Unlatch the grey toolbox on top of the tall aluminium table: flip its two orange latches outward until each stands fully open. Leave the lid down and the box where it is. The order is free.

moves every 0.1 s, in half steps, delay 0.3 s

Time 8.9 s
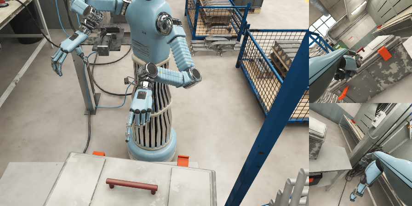C543 R406651475500600500430500429108t516523626i525655627m507655627r489656622l472656603e398613570 L479679406497597475514526596000t535382586i532334627m506437569r491442564l479442556e543679490

L444508483
L472506489e481492495
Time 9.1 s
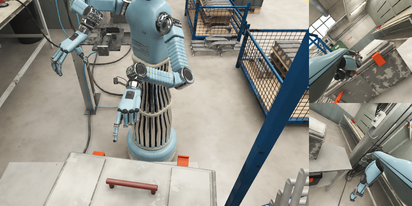C543 R406651475500600500430500429108t516523626i525655627m507655627r489656622l472656603e398613570 L467679406497597475514525596000t535382586i532334627m506437569r491442564l479442556e533678488

Le501496498
hold
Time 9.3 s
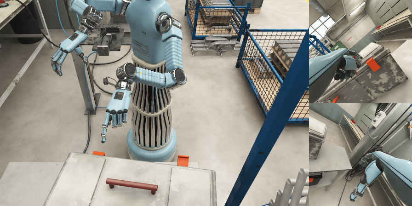C543 R406651475500600500430500429108t516523626i525655627m507655627r489656622l472656603e398613570 L458679404497597475514525596000t535382586i532334627m506437569r491442564l479442556e524677486

hold
hold
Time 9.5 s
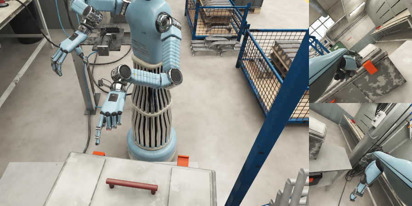C543 R406651475500600500430500429108t516523626i525655627m507655627r489656622l472656603e398613570 L454680403497597475514526596000t535382586i532334627m506437569r491442564l479442556e521676486

hold
L500532487
